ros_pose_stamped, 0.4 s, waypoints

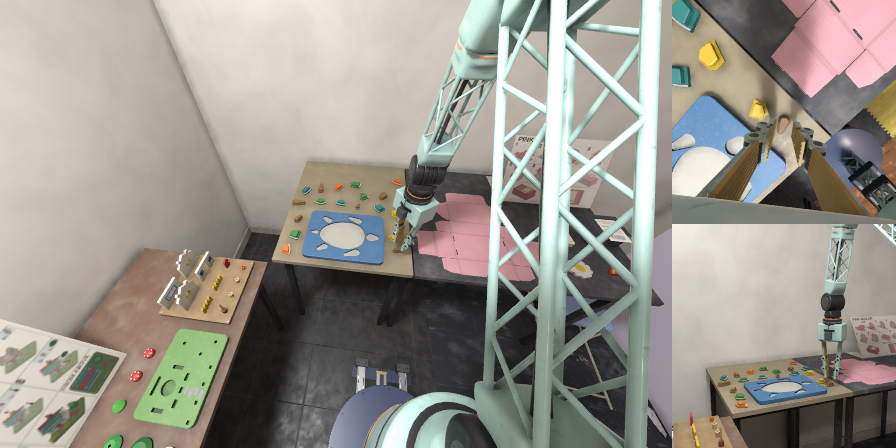R 648 41 824, -1 0 -100, -80 -60 1, 33. Base. Camera 57 220 1582, 65 9 -76, 14 -99 0
pose: {position: {x: 0.6483, y: 0.0405, z: 0.8240}, orientation: {x: 0.894, y: -0.448, z: -0.005, w: 0.001}}
gripper: {position: 0.0326}
base: {forward: 0.0000, left: 0.0000, turn_left: 0.000}

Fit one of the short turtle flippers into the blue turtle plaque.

pose: {position: {x: 0.6481, y: 0.0405, z: 0.7947}, orientation: {x: 0.894, y: -0.448, z: -0.002, w: 0.000}}
